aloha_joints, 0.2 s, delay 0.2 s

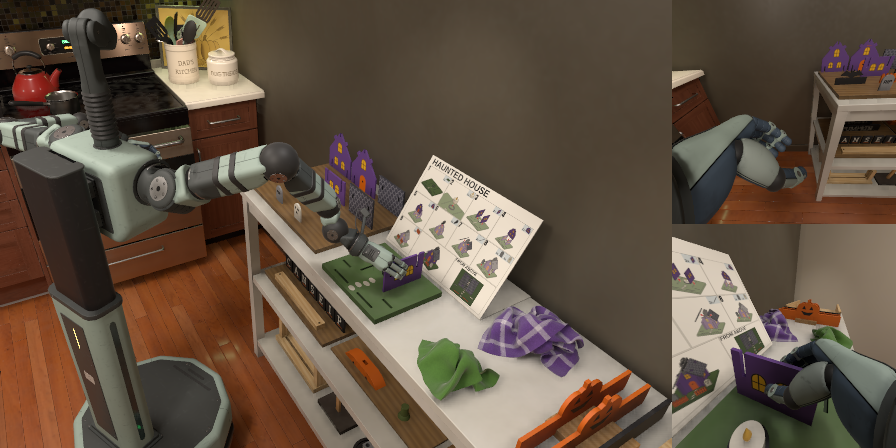R joints 148 57 -19 99 40 43 64, 405 -682 85, 64 -38 -67, -39 -91 14, 20, tips 13 25 104, 18 58 106, 3 58 105, -10 64 102. L joints 105 103 65 116 34 -19 -56, 405 330 80, 0 -70 -72, -100 0 0, 33, tips 13 -16 104, 18 -62 105, 3 -63 105, -10 -63 102. Torso joints 727. Base. Camera -637 -1173 943, 70 47 -54, 57 -82 3
[1.839, 1.794, 1.139, 2.022, 0.587, -0.333, -0.969, 0.42, 0.013, -0.016, 0.104, 0.018, -0.062, 0.105, 0.003, -0.063, 0.105, -0.010, -0.063, 0.102, 2.579, 0.991, -0.328, 1.731, 0.702, 0.747, 1.115, 0.25, 0.013, 0.025, 0.104, 0.018, 0.058, 0.106, 0.003, 0.058, 0.105, -0.010, 0.064, 0.102, 0.727, 0.000, 0.000, 0.000]

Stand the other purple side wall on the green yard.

[1.839, 1.794, 1.138, 2.022, 0.587, -0.333, -0.969, 0.42, 0.013, -0.016, 0.104, 0.018, -0.062, 0.105, 0.003, -0.062, 0.105, -0.010, -0.063, 0.102, 2.579, 0.991, -0.328, 1.730, 0.702, 0.747, 1.114, 0.42, 0.013, 0.016, 0.104, 0.018, 0.063, 0.106, 0.003, 0.063, 0.105, -0.010, 0.067, 0.102, 0.727, 0.000, 0.000, 0.000]
